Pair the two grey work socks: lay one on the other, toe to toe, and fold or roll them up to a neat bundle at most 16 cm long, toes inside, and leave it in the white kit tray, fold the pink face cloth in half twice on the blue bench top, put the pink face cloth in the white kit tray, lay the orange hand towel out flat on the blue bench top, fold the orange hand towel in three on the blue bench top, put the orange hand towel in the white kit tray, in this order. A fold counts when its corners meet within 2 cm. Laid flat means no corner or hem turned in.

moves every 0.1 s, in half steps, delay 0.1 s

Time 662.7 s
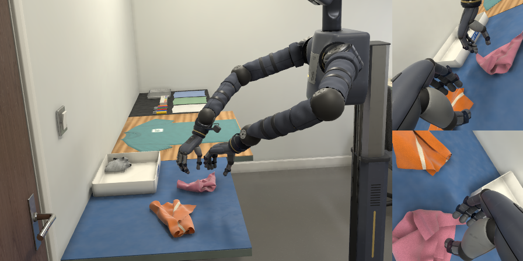C515 R490663715505600503413506450037t515521624i521572625m504572625r487573622l472574609e548582789 L512649661480596519571527435040t515481624i521426626m504426626r487425621l472423609e587577581

R553456573495508504500 L475510546494496494500e457522530
R553462575495508504500 L475512546494496494500
R550470578498508503500e544480586 L474510545494496494500
R543482581499510502500e546482576 L477512542494494494500
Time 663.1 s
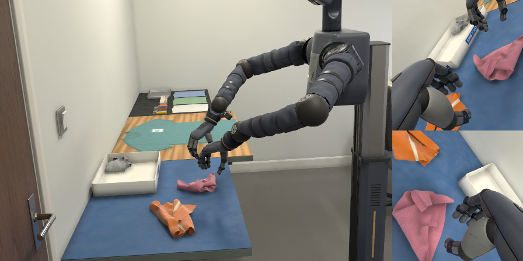C515 R501654731500600500410500455037t515521624i521572625m504572625r487573622l472574609e557578810 L507651671484598514574521436040t515481624i521426626m504426626r487425621l472423609e578582589

R537494580500512500500e548488568 L478510541495494497500
R530502571501510498500e543494553 L483510534497496498500
R520504556501508498500e535494539 L487508527498496499500
R511504532e520496521 L492504514498498499500
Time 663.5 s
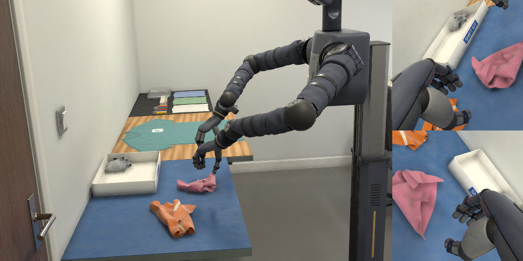C515 R507654747500600500407500463037t515521624i521572625m504572625r487573622l472574609e566576823 L503654678486598511577517438040t515481624i521426626m504426626r487425621l472423609e572587595

R504502509500502500500e506500506
hold
hold
hold
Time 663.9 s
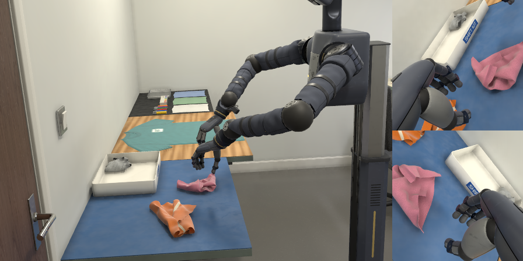C515 R508654748500600500407500463037t515521624i521572625m504572625r487573622l472574609e567576823 L502654679487599510577517438040t515481624i521426626m504426626r487425621l472423609e571587596

hold
R500512496500508500500t500502500i500499500r500496500l500497500
R503524488500516500500t500506500i500497500m500499500
R505536480500524500500t500503500m500497500
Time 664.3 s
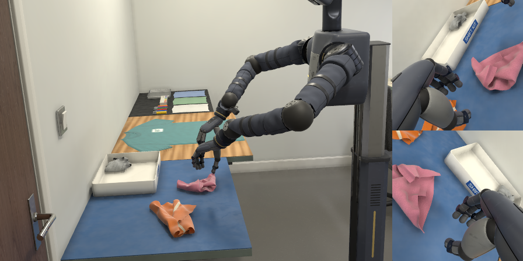C515 R508657747500600500405500469034t515523624i521571625m504572625r487570622l472572609e566579822 L502654679486599510577517438040t515481624i521426626m504426626r487425621l472423609e571587596

R506546478500532500500t500504500m500499500
R507550476500534500500t500509498i500495499m500497499
R507548476502532501500t500501500i500499500m499500500
R507544481502526501500t500506499i500496499m500498500e488536461
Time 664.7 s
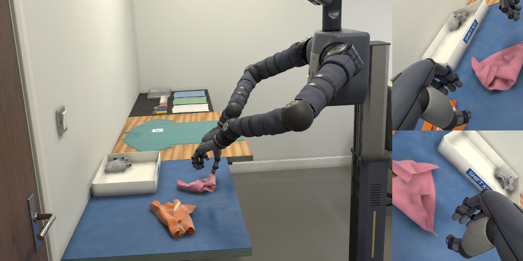C515 R509667742500600500400500493023t515530623i521567625m504570624r487569622l472571609e564590814 L502654679486599510577517438040t515481624i521426626m504426626r487425621l472423609e571587596

R504538486500518500500t500495502i500501501m500499501
R501532491500512500500t500496501
R502530497
R500528500500504500500
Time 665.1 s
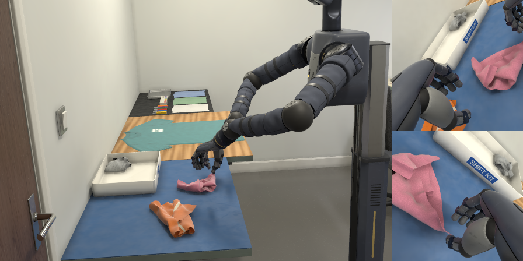C515 R510675740500600500400500503028t515526625i521568626m504569625r487569622l472571609e564595808 L502654679486599510577517438040t515481624i521426626m504426626r487425621l472423609e571587596

R501530498
R499528497
R501526498
R501516498
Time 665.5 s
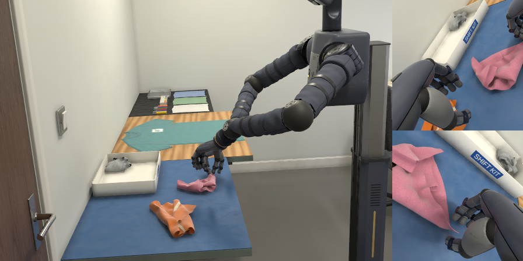C515 R510681739500600500400500504028t515525625i521568626m504569625r488569622l472571609e564599806 L502654679486599510577517438040t515481624i521426626m504426626r487425621l472423609e571587596

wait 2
L500500500
Rt500505500i500494500m500495500r500495500l501495500
Rt500506500i500493500
Ri500493500m500495500r500494500l500495500
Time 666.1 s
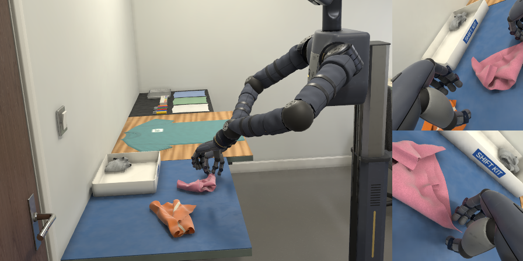C515 R510682739500600500400500504024t515527625i521565626m504566626r487566622l472569609e564599806 L502654679486599510577517438040t515481624i521426626m504426626r487425621l472423609e571587596

Rt500505500i500493500m500494500r500494500l500495500
Rt500505500i500493500m500495500r500494500l500495500
Ri500493500m500494500r500494500l500495500
Rt500505500i500492499m500494500r500494500l500495500
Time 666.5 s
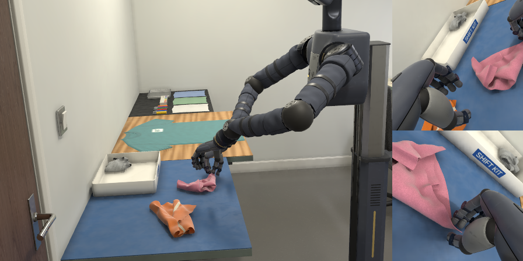C515 R510682739500600500400500504010t515534625i521557626m504560626r487559622l473563609e564599806 L502654679486599510577517438040t515481624i521426626m504426626r487425621l472423609e571587596

Rt500505500m500494500r500494500l500495500
Rt500505500i500494499m500494500r500494500l500495500
Rt500505500i500495499m500494500r500494500l500495500
Rt500507500m500494500r500494500l500495500
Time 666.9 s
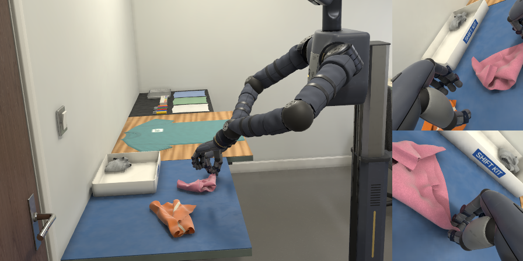C515 R510682739500600500400500504000t515537625i522552626m504553626r487552622l472557609e564599806 L502654679486599510577517438040t515481624i521426626m504426626r487425621l472423609e571587596

Rt500508499m500495499l500494500
Rt500507499i499497499m500498499l500494500
Rt501513496i499493497m500497498
Rt502519493i498489496m500495497
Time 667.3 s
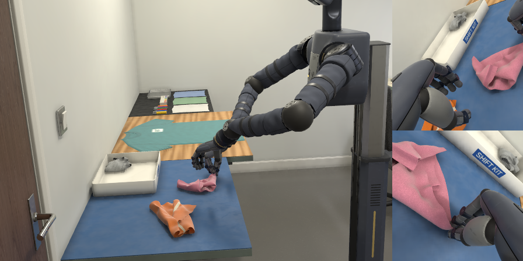C515 R510682739500600500400500504000t515538626i522551626m504549626r487547622l472550610e564599806 L502654679486599510577517438040t515481624i521426626m504426626r487425621l472423609e571587596

Rt502523491i498487495m501494497
Rm501494497
hold
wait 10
R499478497500502500500 L500494496505496496500
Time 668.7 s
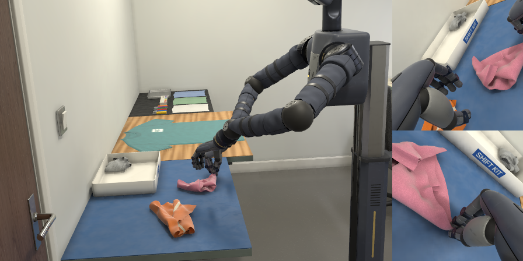C515 R510682739500600500400500504000t514539626i520550626m504548625r487547622l472548609e564599806 L502654679486599510577517438040t515481624i521426626m504426626r487425621l472423609e571587596

R496456495e489478507 L502488489510492492500
R494442494e486470508 L504482486512490488500
R495438493e488472509 L504482486513488486500
R493436491e489472507 L504484486514488487500
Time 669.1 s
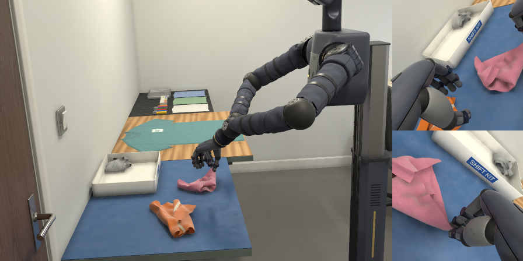C515 R509670738500600500400500505000t514539626i520550626m504548625r487547622l472548609e562594808 L503650676493598518582515445040t515481624i521426626m504426626r487425621l472423609e573584593

R492436493501500503500e489472507 L503484490519488488500
R490430494500498504500e489468510 L502484492522486485500
R487424495500498504500e489466510 L503486495525484485500
R485420494500496507500e490466508 L502486497529484487500
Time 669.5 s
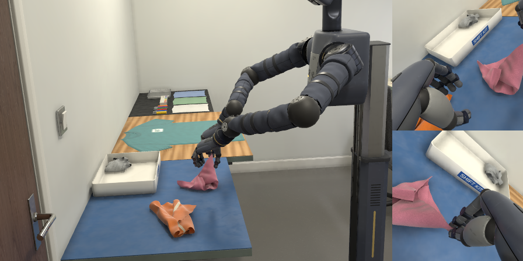C515 R506654736497600500400497504000t514539626i520550626m504548625r487547622l472548609e560587810 L504647675501594534589514457040t515481624i521426626m504426626r487425621l472423609e575582590

R485422494500496507500e490466508 L504490498529484487500
R485424494500496507500e490466506 L505490499529484487500
R485424494500496507500e491468504 L505490499530484485500
R487424495500496507500e493468505 L504488498530484485500
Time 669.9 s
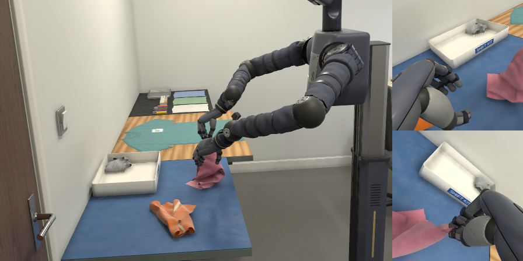C515 R503637735491600500400491501000t514539626i520550626m504548625r487547622l472548609e558579811 L505644676505584554595513472040t515481624i521426626m504426626r487425621l472423609e579583588

R486422496500496507500e493464505 L504490500529484487500
R487422499500496507500e494464506 L505492503528484488500
R489422498499496506500e496464507 L506492506529484489500
R492422502499496506500e498462511 L507494511533482491500
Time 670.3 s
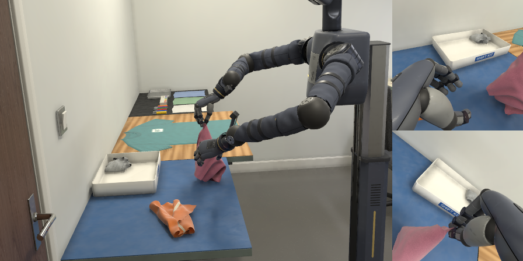C515 R500620734486599500401486498000t514539626i520550626m504548625r487547622l472548609e557572813 L506642677504569572599508486040t515481624i521426626m504426626r487425621l472423609e582584587

R494420506500496507500 L509498517533482496500
R497422510500496507500 L511500520530484497500
R497422510499496506500 L509498524532484498500
R497424510499494506500 L510500522533482496500
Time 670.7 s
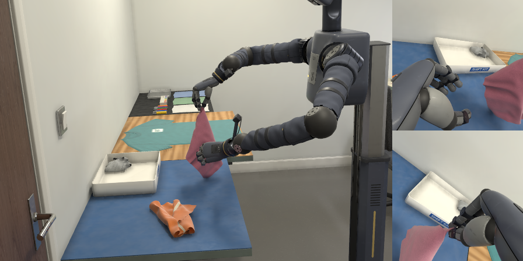C515 R499603736481598499402481495000t514539626i520550626m504548625r487547622l472548609e557564816 L507640682496550587600507501040t515481624i521426626m504426626r487425621l472423609e588594588

R497424510500494507500e506462513 L510500522533482496500
R497424510500496507500e506460510 L508500521530482497500e529544517
R497426510500496504500e507466509 L508500521529484498500e548566537
R496440507500496504500e506474506 L506504517527482497500e555574544
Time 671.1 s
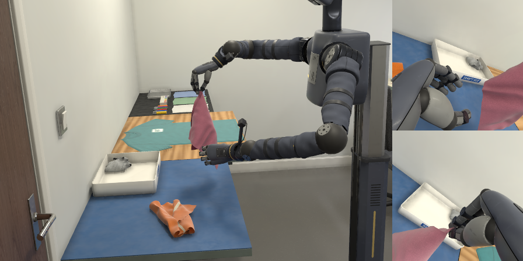C515 R498586738476597498403476491000t514539626i520550626m504548625r487547622l472548609e559556818 L509639687486530595599503513040t515481624i521426626m504426626r487425621l472423609e598609594

R497456505 L507506511521486496500e543548534
R500474504 L503498506e516522516
R499492502 L501500503504498500500e508506507
Le501500503
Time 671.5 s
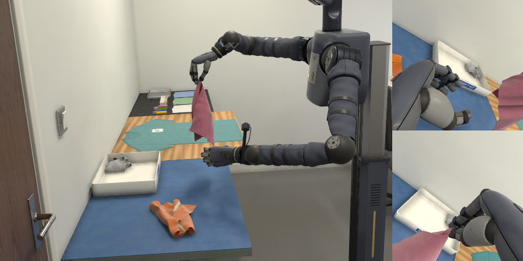C515 R497580739475597498404475490000t514539626i520550626m504548625r487547622l472548609e559553819 L509639688480521596598500520040t515481624i521426626m504426626r487425621l472423609e604616599

hold
hold
L502500501
hold
